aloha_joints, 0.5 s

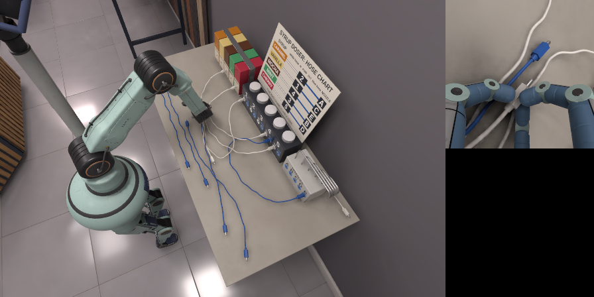R joints -12 44 113 -85 -35 87, 480 253 20, 18 64 -75, 93 13 34, 10, tips 0 -15 132, 8 4 129, -11 11 133. Torso joints 317. Base. Camera 246 -564 1086, 20 45 -87, 91 -40 -1
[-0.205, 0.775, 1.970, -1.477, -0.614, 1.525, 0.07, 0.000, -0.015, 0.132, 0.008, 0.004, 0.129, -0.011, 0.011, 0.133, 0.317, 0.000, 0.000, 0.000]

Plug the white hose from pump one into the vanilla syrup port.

[-0.204, 0.694, 1.988, -1.568, -0.614, 1.636, 0.00, 0.000, -0.011, 0.130, 0.008, 0.004, 0.130, -0.008, 0.005, 0.129, 0.318, 0.000, 0.000, 0.000]
